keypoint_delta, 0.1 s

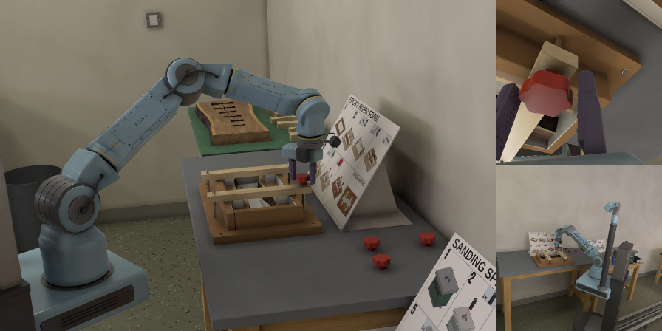R 138 579 1649, -1 100 -1, 78 0 -63, 52. Base. Camera 693, -1 31 95, 100 5 0

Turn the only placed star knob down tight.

R505500511486500468515500531 B500500500
